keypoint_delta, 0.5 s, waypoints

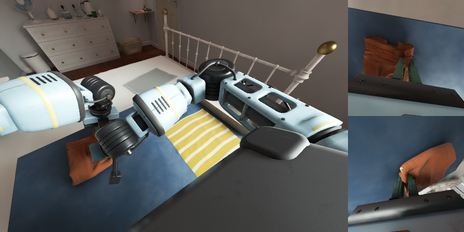R -237 412 182, -51 83 20, -77 -34 -54, 11. L -299 414 265, -30 94 -17, 75 35 56, 14. Base. Head -31 49. Camera 1232, 0 75 66, 100 0 0

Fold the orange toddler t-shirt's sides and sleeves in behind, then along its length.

R499498500496499496504502501 L499497500496497496505502503 B500500500 E501500
